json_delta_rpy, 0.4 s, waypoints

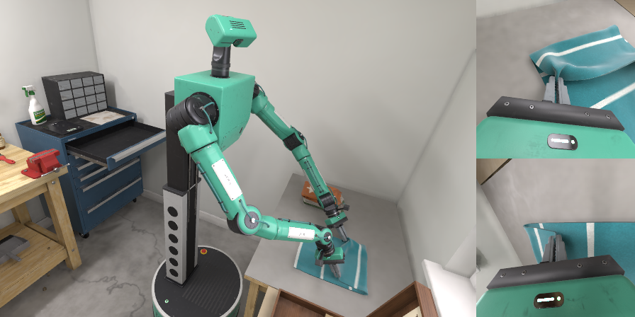R 712 -52 839, 56 0 -83, -83 0 -56, 3. L 732 198 836, 67 -36 -65, -53 -84 -8, 5. Base. Camera 530 -927 1740, -32 83 -47, 91 41 10

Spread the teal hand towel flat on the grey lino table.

{"right": {"position": {"x": -5.1, "y": -16.0, "z": -12.6}, "rotation": {"roll": -0.4, "pitch": -0.2, "yaw": 0.5}, "grip": 0.00}, "left": {"position": {"x": -2.2, "y": -15.0, "z": -12.5}, "rotation": {"roll": -0.7, "pitch": 3.7, "yaw": -3.5}, "grip": 0.00}, "base": {"forward": -0.2, "left": -0.1, "turn_left": 0.0}}
